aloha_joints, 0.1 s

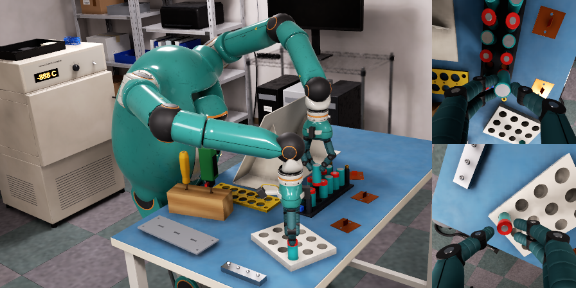R joints 85 62 -81 68 -84 78 89, 567 -358 85, -1 0 -100, -39 92 0, 29, tips 0 -23 145, 12 22 147, -12 22 146. L joints 127 16 -127 66 -35 58 41, 514 -37 134, -2 -1 -100, 99 -11 -2, 16, tips 0 17 145, 12 -16 147, -12 -17 146. Torso joints 473. Base. Camera 1053 -1454 793, -50 79 -35, 86 50 -8
[2.209, 0.283, -2.224, 1.147, -0.610, 1.020, 0.723, 0.13, 0.000, 0.017, 0.145, 0.012, -0.016, 0.147, -0.012, -0.017, 0.146, 1.479, 1.090, -1.406, 1.180, -1.463, 1.360, 1.559, 0.23, 0.000, -0.023, 0.145, 0.012, 0.022, 0.147, -0.012, 0.022, 0.146, 0.473, 0.000, 0.000, 0.000]

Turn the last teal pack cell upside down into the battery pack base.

[2.168, 0.262, -2.233, 1.137, -0.627, 0.981, 0.729, 0.01, 0.000, 0.001, 0.139, 0.012, -0.003, 0.141, -0.012, -0.003, 0.141, 1.463, 1.083, -1.408, 1.178, -1.470, 1.339, 1.560, 0.22, 0.000, -0.023, 0.145, 0.012, 0.022, 0.146, -0.012, 0.022, 0.146, 0.473, 0.000, 0.000, 0.000]
